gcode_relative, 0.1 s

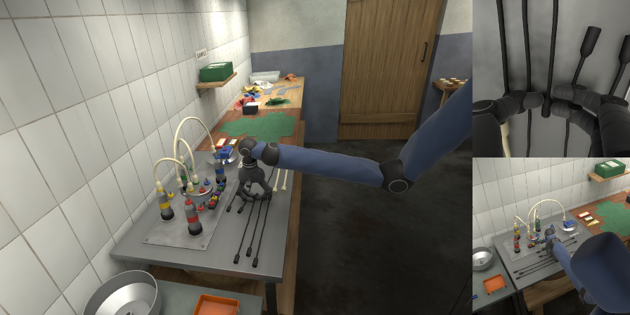R 751 -616 4, -3 -7 -100, 92 -39 0, 11, tips 0 -23 158, 15 11 160, -15 10 160. Base. Camera 883 288 701, -8 -88 -47, -98 15 -12

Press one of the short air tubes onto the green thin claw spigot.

G91 G1 X0.0 Y0.0 Z0.0 A0.0 B0.0 C0.0 S9.8
M100 (index) 0.0 -1.3 0.0
